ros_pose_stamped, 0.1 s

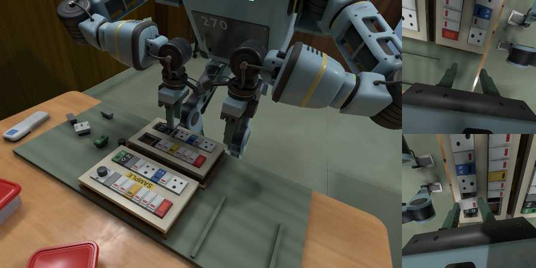R 382 -39 108, 0 0 -100, 99 12 0, 42. L 388 153 144, 0 0 -100, -100 0 0, 52. Base. Camera 869 272 519, -72 -31 -62, -47 88 9
right_pose: {position: {x: 0.3820, y: -0.0388, z: 0.1076}, orientation: {x: 0.664, y: 0.748, z: -0.002, w: 0.001}}
right_gripper: {position: 0.0418}
left_pose: {position: {x: 0.3885, y: 0.1533, z: 0.1443}, orientation: {x: 0.706, y: -0.708, z: -0.001, w: 0.001}}
left_gripper: {position: 0.0518}
base: {forward: 0.0000, left: 0.0000, turn_left: 0.000}

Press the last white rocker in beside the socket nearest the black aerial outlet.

right_pose: {position: {x: 0.3817, y: -0.0353, z: 0.1054}, orientation: {x: 0.705, y: 0.709, z: 0.001, w: 0.001}}
right_gripper: {position: 0.0308}
left_pose: {position: {x: 0.3884, y: 0.1532, z: 0.1442}, orientation: {x: 0.706, y: -0.708, z: -0.001, w: 0.001}}
